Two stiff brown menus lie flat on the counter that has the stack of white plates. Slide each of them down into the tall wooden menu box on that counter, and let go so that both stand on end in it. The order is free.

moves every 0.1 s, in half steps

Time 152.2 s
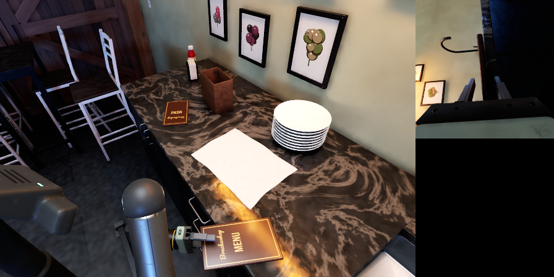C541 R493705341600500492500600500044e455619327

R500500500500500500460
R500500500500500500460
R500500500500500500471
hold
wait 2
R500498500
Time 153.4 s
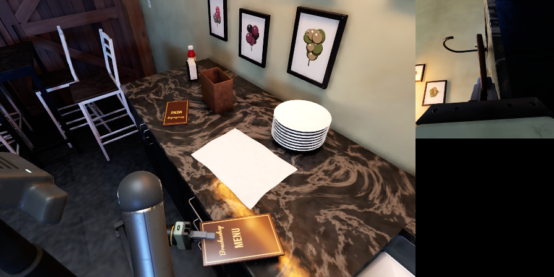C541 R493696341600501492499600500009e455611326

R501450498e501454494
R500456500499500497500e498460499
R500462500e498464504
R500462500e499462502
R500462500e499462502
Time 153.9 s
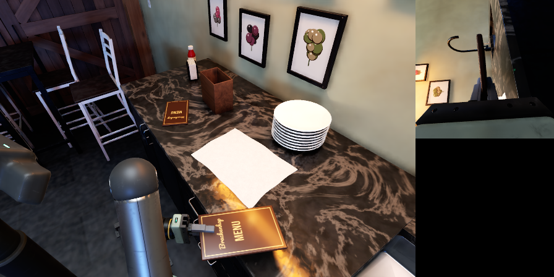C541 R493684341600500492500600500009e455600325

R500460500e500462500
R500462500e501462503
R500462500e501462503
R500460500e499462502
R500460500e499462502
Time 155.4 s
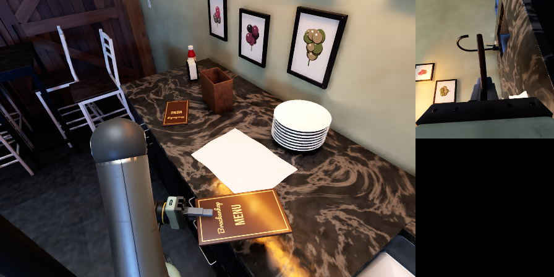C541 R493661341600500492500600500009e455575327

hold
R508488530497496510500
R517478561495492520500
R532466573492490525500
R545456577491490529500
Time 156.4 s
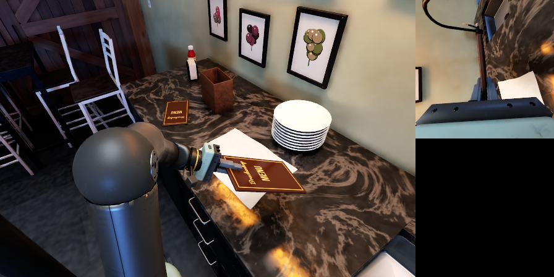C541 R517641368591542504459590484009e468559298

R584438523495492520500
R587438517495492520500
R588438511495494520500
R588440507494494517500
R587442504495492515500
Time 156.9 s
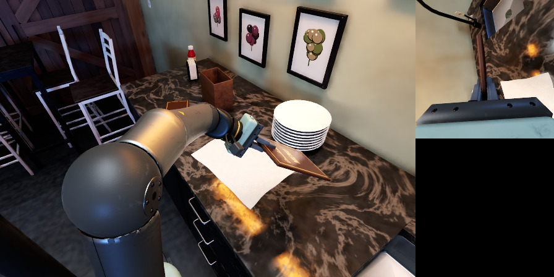C541 R541624372580560506443579476009e471556288

R588442502497494516500
R589442498495494515500
R591444499496494513500
R591448495496494513500
R592452493495494515500
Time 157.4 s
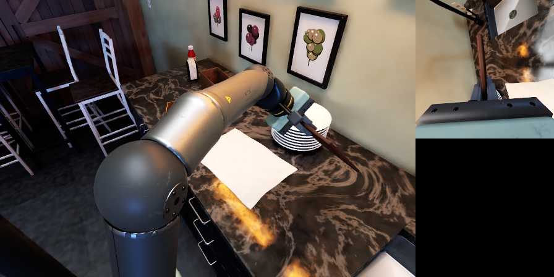C541 R566609372569572508433567469009e479557289

R590456492495494515500
R579466491496494513500
R563478493497494512500
R535488497499496506500
R512496499
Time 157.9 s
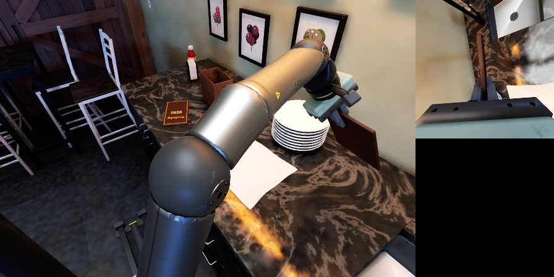C541 R583603370559580508427558464009e491561295

hold
hold
hold
B500503500
R500498500500500500500 B500508500
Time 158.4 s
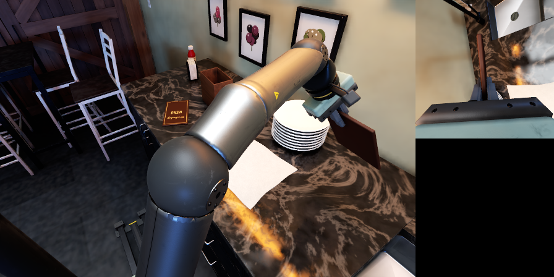C541 R582603371559580508427558464009e490561296

B500513500
B500518499
B500524499
B500529499
B500533499
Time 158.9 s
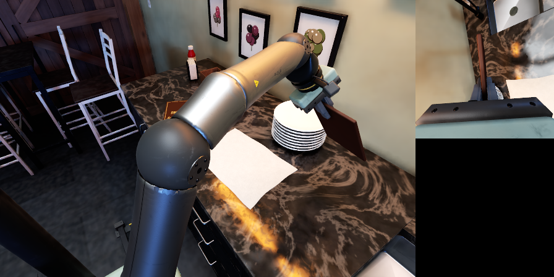C541 R576603381559580508427558464009e485561305

B500538499
B500543499
B500547498
R499500502 B500551498
B500554498
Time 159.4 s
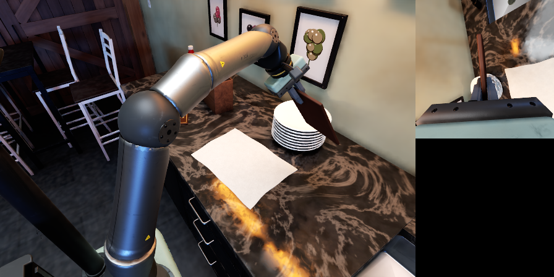C541 R563603402559580508427558464009e472561326

B500558498
B500561498
B499564498
B499566498
B500568498
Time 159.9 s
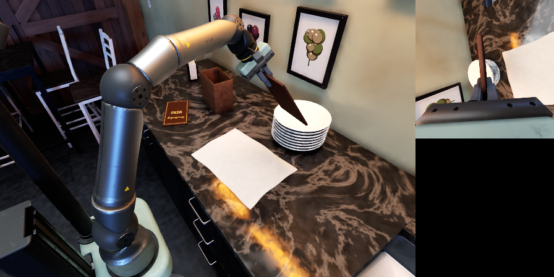C541 R546603431559580507426558465009e454562355

B499570498
B498572498
B499573497
B499572497
B498572498
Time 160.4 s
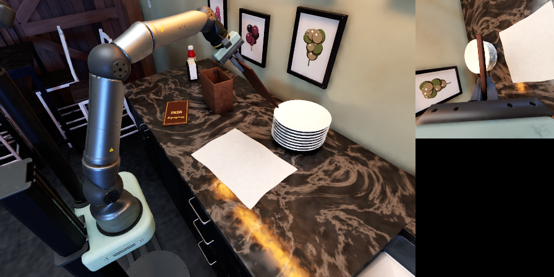C541 R526603464559580507426558466009e434562389

B499573498
B499572498
B498571497
B498569497
R500498500 B498567498
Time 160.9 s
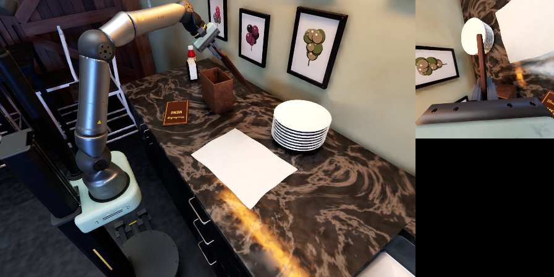C541 R506603497560580506426558466009e413561422

B498565498
B498562498
B498560498
B498557498
B498553498
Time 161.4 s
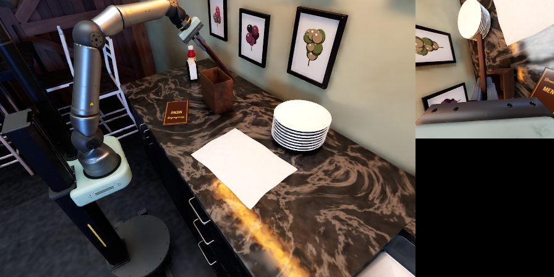C541 R489603525560580506425558467009e396561451

B498549499
B498545499
B498540499
B499535499
B499531499
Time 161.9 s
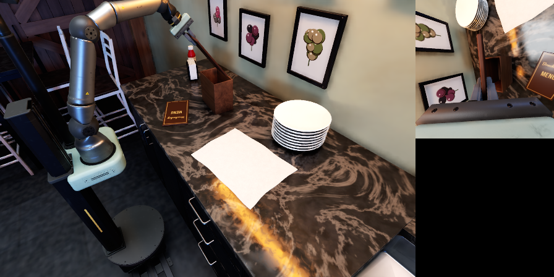C541 R478603543560580506425558467009e383561471

B498527499
B499522499
B500516499
B499510499
B499505500
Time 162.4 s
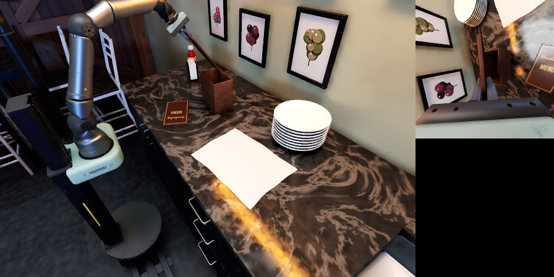C541 R473603551560580505425558467009e378562481

hold
hold
hold
hold
hold
hold
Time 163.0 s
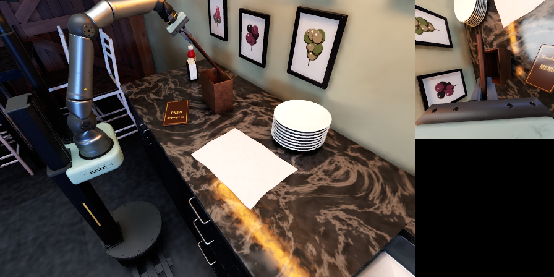C541 R473603551560580505425558467009e378561481

R499502502500500500500
R504520511497498507500
R511540519492498516500
R525558521490498522500
R536566517488500525500
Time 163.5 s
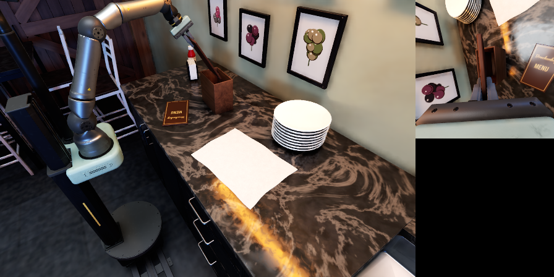C541 R476611554550586502420547464009e385566487

R541574517487500527500
R540582519486500529500
R535586515488500525500
R530588512490500522500
R522582510493500519500
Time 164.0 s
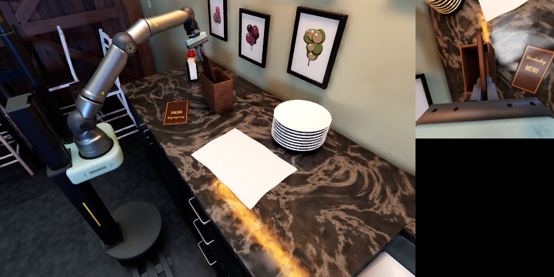C541 R486634559526596490411520460009e406588502

R518574509494500513500
R512560503496500509500
R504548502497500505500
R502536501
R500524500499500502500
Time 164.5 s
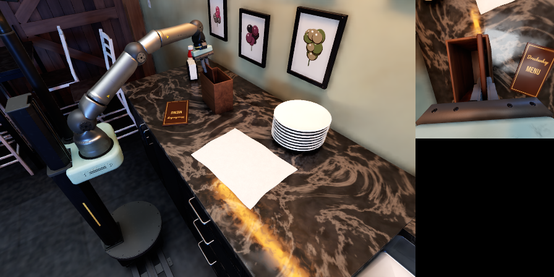C541 R488650560518597487410511459009e412598506

R500510500
hold
R498498499
hold
hold
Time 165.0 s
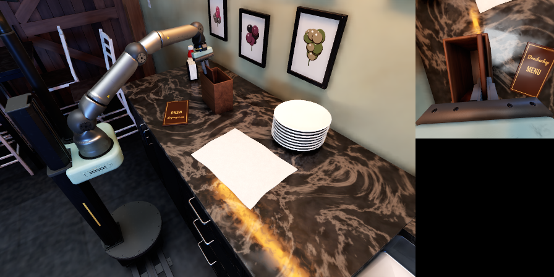C541 R488652560518598487409511459009e412598506

R500500500500500500514
hold
hold
hold
R500494500
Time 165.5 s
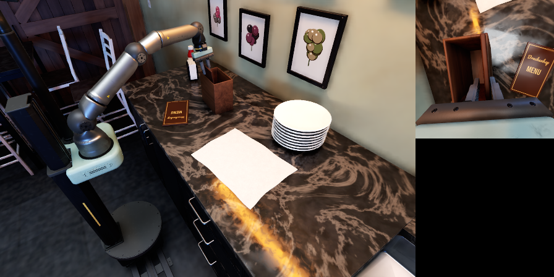C541 R488651560518598487409511459023e412598506

R496470500
R493442501
R490424502
R490428502
R495456502
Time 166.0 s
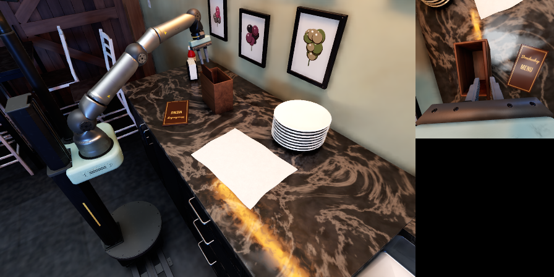C541 R486635560518598487410511459023e412599507

hold
hold
hold
R472492489500506500540
R444488478501512503540
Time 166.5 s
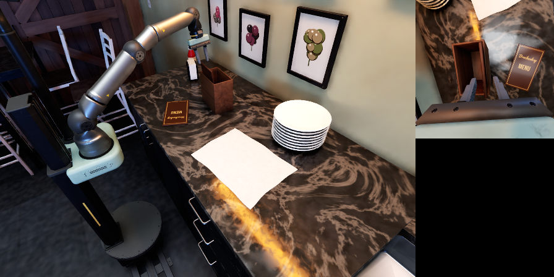C541 R482634559517598486408510462053e410596506

R422490463504516502540
R419512457504522502540
R420536453503528504533
R431556454502530505500
R446576461502530505500
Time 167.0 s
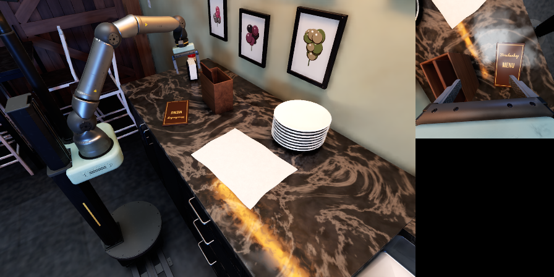C541 R462643547511598486402509485110e394573492

R456586466502530505500
R464592474503530504500
R468598478503530504500
R468598483505530504500
R469596490505530504500
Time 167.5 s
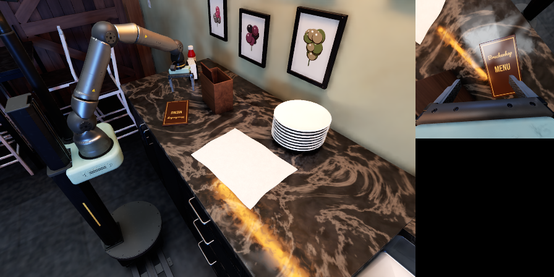C541 R453669540504599487401506515110e392571490

R466596497503530504500
R462594502503530504500
R456590508503530504500
R454580513505530504500
R453564515503526504500
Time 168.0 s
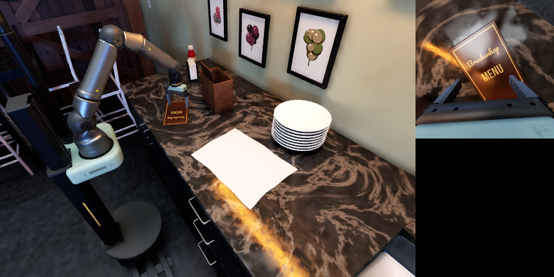C541 R441694542496599489410501543110e396577497

R461546512501522503500
R476524508502512501500
hold
R500500500
hold
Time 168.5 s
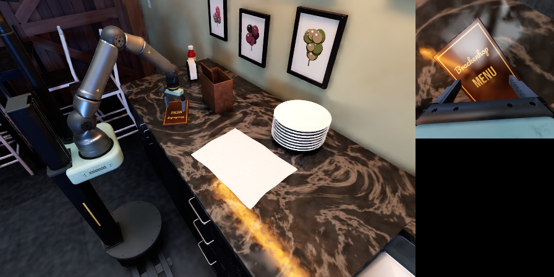C541 R437698543495599491413500549110e395578499

R500502500
R502518501
R504534500
R504532500
R501518498
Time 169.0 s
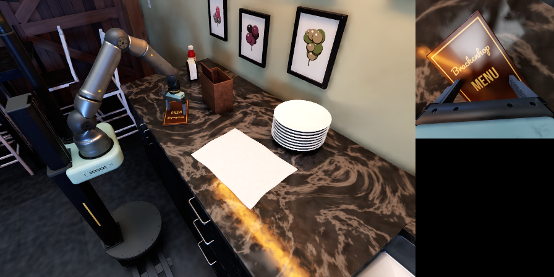C541 R437704543495599491413500549110e398581501

R497508488500504500500
R497508474500508500500
R496508458500512500500
R494508444497518501500
R493506428497522501500
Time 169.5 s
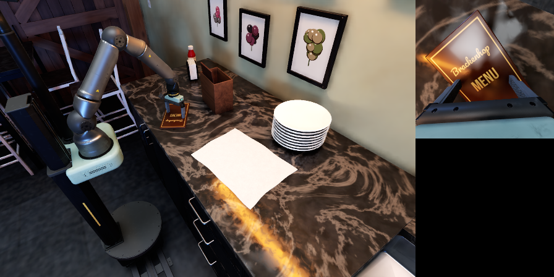C541 R436704534494600492419500558110e397578498

R492508419499524502500
R494508411499528502500
R491508407497528501500
R490506411497528501500
R491508407499528502500
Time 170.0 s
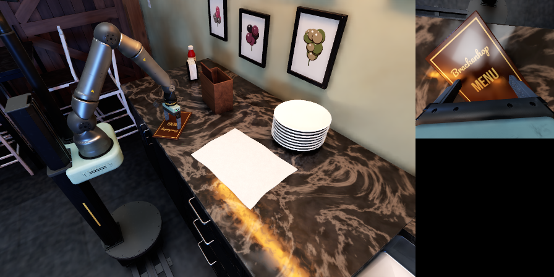C541 R435704511493600494435500576110e396572487

R493508408499528502500
R490506409498528504500
R490506411498528504500
R490508411499528502500
R491508418499526502500
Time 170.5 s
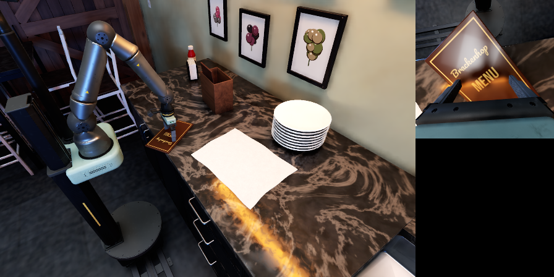C541 R434704487491600496456500590110e395568477

R491508427499524502500
R493508441499518502500
R495508455499514502500
R495508473
R496508489499504502500
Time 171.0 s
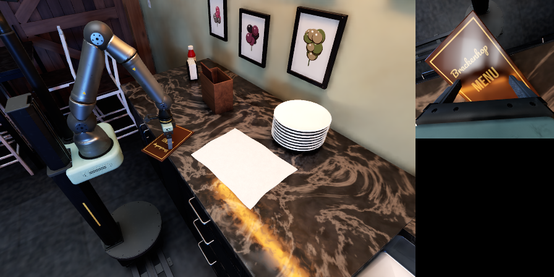C541 R433704476491600497467500594110e395566471

hold
hold
R495478493510506503500
R493448486521510501500
R493430477529512500500
R492432474533512500500
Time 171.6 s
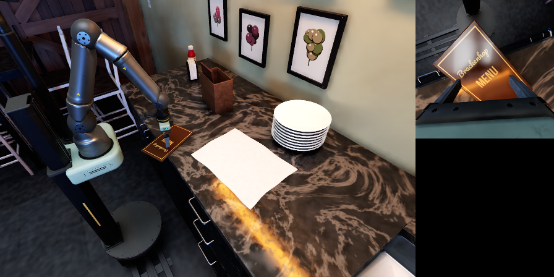C541 R432694473490599511473487595110e387561461

R491440467535514501500
R490450460535514501500
R491462458533512500500
R490472455533512500500
R488482455535512501500
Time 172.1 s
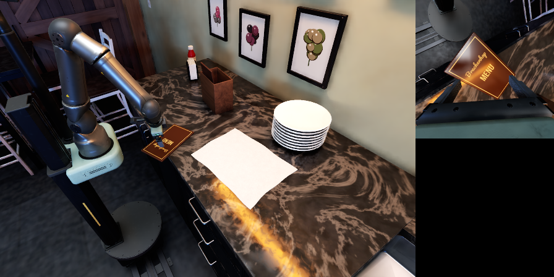C541 R429681462493590543485456589110e378558449

R489492453535512501500
R493500454533512500500
R492506456533514500500
R492514456533514500500
R494522457533512500500
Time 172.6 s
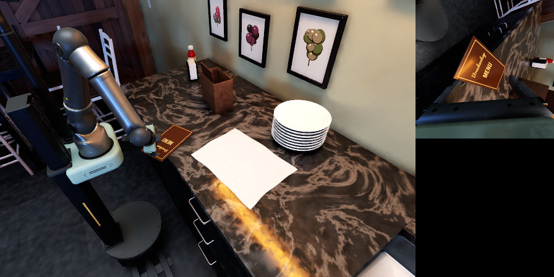C541 R427682449500571570495430571110e388563435

R494530462533512500500
R494536462533512500500
R493544463533514500500
R496550467533514500500
R498550472530512501500
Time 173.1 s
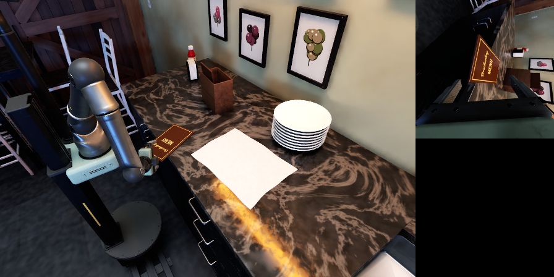C541 R426692439510545589503411545110e402581412

R498546477524510500500
R497528488513506500500
R499510497
hold
hold
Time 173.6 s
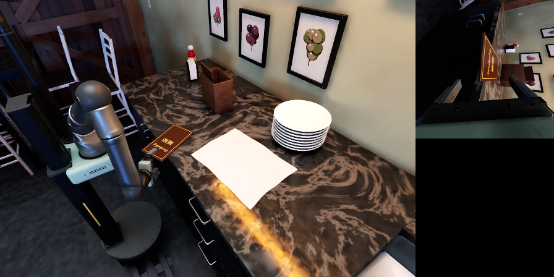C541 R425699436514534593505406534110e406592403

R502508505514500498460
R502518514529500496460
R504524524534500494460e528580460
R506520538534500494474
R509516555529500496500
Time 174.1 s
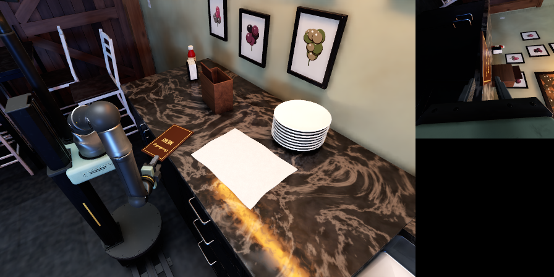C541 R426703442514511598501401511044e412607395

R509512564521500497500
R509508560512500499500
R506504547504500500500
R503500526
hold
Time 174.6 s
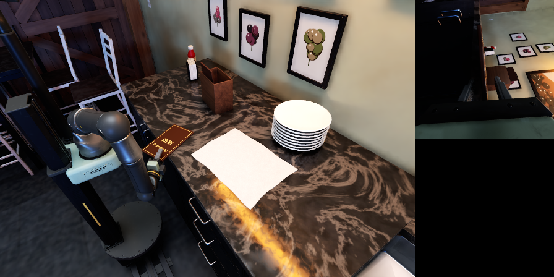C541 R428705455514500599500400500044e416615395

hold
hold
R500500500500500500460
R500500500500500500460
R500500500500500500464
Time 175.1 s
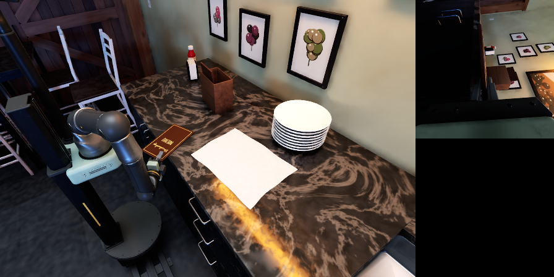C541 R428705455514500599500400500009e416615395

hold
R502496501
R511472505496502503500
R519444511494506508500
R525424517493506510500
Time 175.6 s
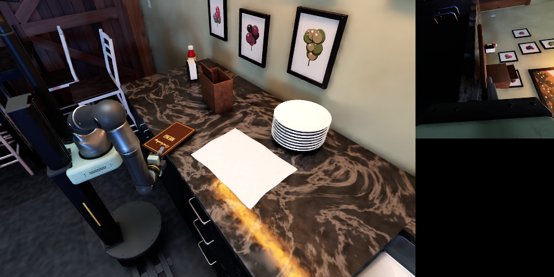C541 R431697457517505598504400504009e415606399

R530412516492506512500
R531408519492508512500
R532406522493508510500
R532406522493508510500
R530406525495508511500
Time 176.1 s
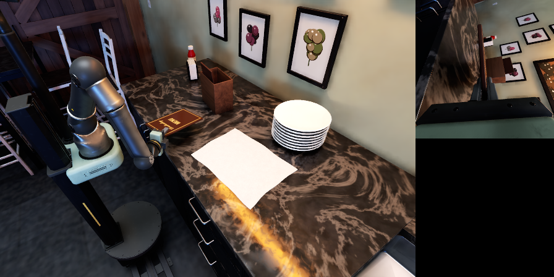C541 R440671463523517596516402513009e402578417

R529408527495506511500
R531408528493506510500
R533408529493508510500
R532410531493508510500
R531410533493506510500
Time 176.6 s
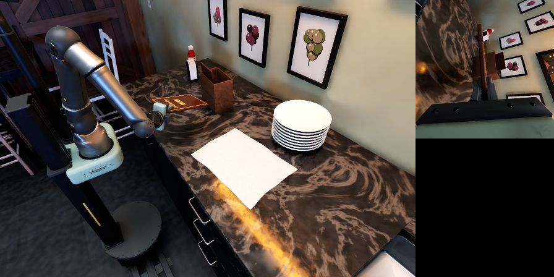C541 R448646471527527592528406520009e381561437

R532410535493506510500
R531412537493508510500
R533414538493508510500
R533414542493508510500
R533418547492508512500
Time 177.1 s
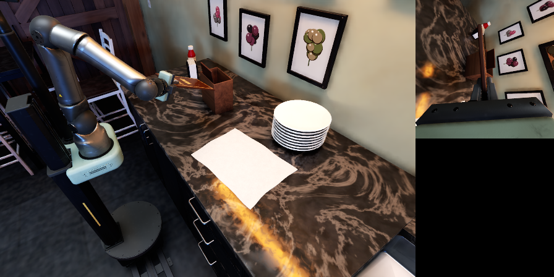C541 R457622482530539587539412526009e364555449

R533420551492508512500
R534424554492508512500
R536428559492510512500
R535434566491510514500
R534442572489510513500
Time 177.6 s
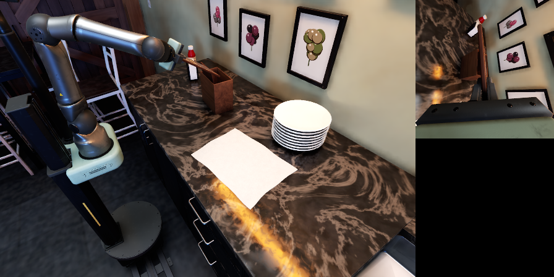C541 R467602499531552579553421531009e359554454

R536452577489510513500
R535464585490510515500
R534478592490510515500
R531494593490512515500
R528508593491510514500
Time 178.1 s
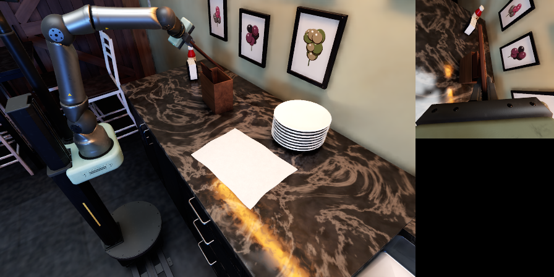C541 R476596524530566569567434534009e370556456

R526522590492508512500
R522534584492508512500
R514534569493508510500
R509530551495506506500
R504518529498502504500
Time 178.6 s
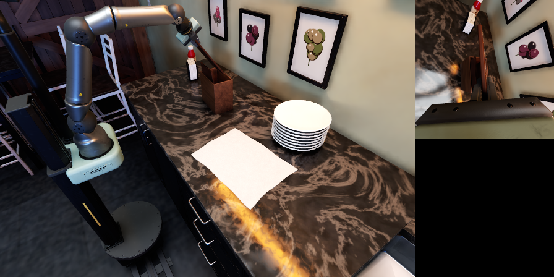C541 R480605543528573562575443534009e383560462

hold
hold
hold
R513516504497500507500
R526534510492500516500
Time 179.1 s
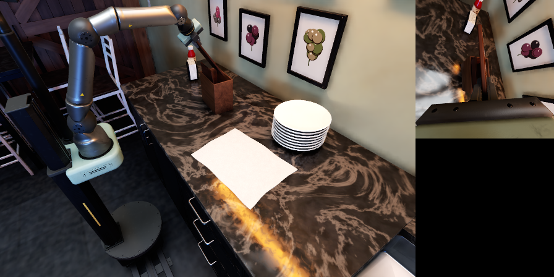C541 R482607544525576560577447535009e387562463

R537552515491500523500
R540560519491500523500
R543570521491500524500
R546578520491500524500
R541584517491500523500
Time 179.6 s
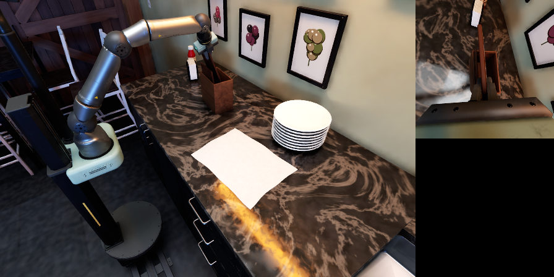C541 R493626549506585552587470540009e409576473

R535584515492500521500
R529580514494500517500
R523572511495502511500
R514558507497502507500e532540511
R509546504497500505500
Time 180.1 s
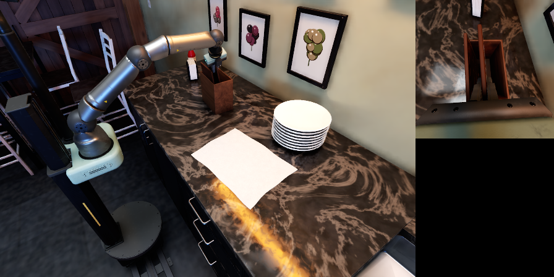C541 R500646552495588547590484540009e423594481

R506534501
R502524501
R500512500502500501500
hold
hold
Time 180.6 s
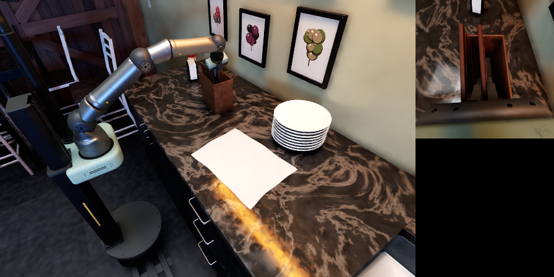C541 R500651552494588547590485541009e425596481

R500498500500500500500
R500498500
R500500500499500502510
R497498501500500500508
R500500500
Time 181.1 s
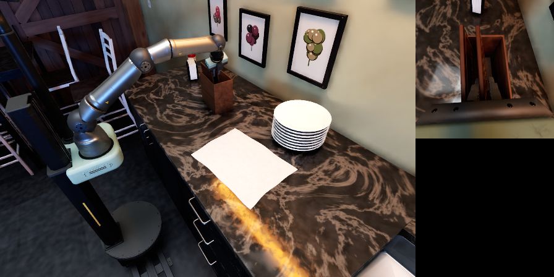C541 R500650552494588547590485541017e425596481

R500500500
R501496498
R498472495
R494442488
R494428484
